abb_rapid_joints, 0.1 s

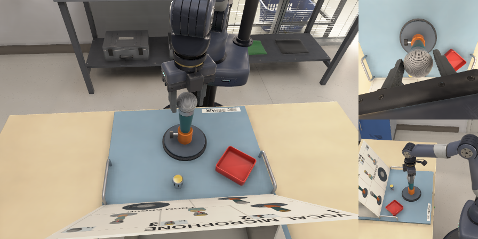R joints 5 29 77 0 73 147, 524 -40 175, 0 0 -100, -47 88 0, 60. Torso joints 455. Camera 957 -11 606, -66 -7 -75, -13 99 2
MoveAbsJ [5.1,29.1,77.4,0.1,73.3,146.9], vmax, fine, tool0;
g_MoveTo 59.9;
Set_torso [455.0];

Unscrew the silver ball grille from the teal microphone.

MoveAbsJ [5.1,29.2,77.4,0.1,73.3,146.8], vmax, fine, tool0;
g_MoveTo 19.9;
